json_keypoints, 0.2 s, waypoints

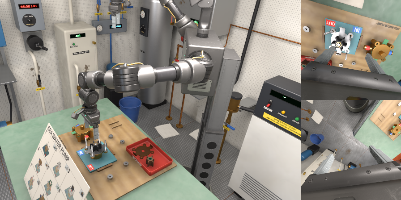R 572 -240 544, 0 0 -100, 0 100 0, 110. L 567 376 150, 0 0 -100, 67 -74 0, 96. Base. Camera 235 1295 909, 4 -86 -51, -99 -9 7
{"right": {"points": [572.0, -240.3, 663.6, 572.0, -305.4, 543.7, 572.0, -175.4, 543.5]}, "left": {"points": [566.8, 375.9, 270.1, 605.8, 333.0, 150.1, 528.2, 418.9, 150.0]}, "base": [0.0, 0.0, 0.000]}

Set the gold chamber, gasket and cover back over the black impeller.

{"right": {"points": [572.6, -241.4, 663.1, 572.6, -306.4, 543.1, 572.6, -176.4, 543.1]}, "left": {"points": [604.1, 330.6, 274.8, 642.8, 287.9, 154.7, 565.2, 373.8, 154.9]}}
